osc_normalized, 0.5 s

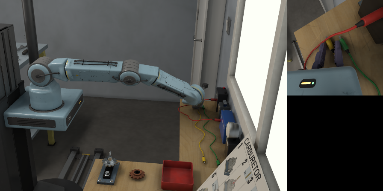R 810 214 15, 23 73 -64, 96 -30 0, 24. Base. Camera 663 -1410 799, -8 91 -42, 99 10 2

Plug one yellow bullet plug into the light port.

[0.000, 0.009, -0.004, 0.000, 0.000, 0.000, 1.00, 0.000, 0.000, 0.000]
